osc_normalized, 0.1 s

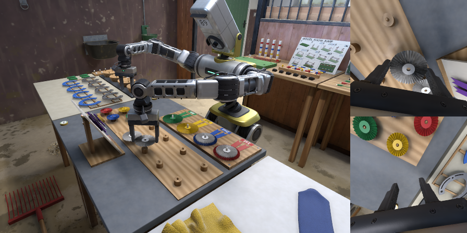R 401 -381 120, 0 0 -100, 64 -77 0, 48. L 550 71 69, 0 0 -100, 76 -65 0, 83. Base. Camera 893 721 537, -54 -71 -45, -80 60 0

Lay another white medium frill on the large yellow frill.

[0.000, 0.000, 0.000, 0.000, 0.000, 0.000, 0.12, -0.124, -0.016, 0.025, 0.000, 0.000, 0.000, -0.48, 0.000, 0.000, 0.000]
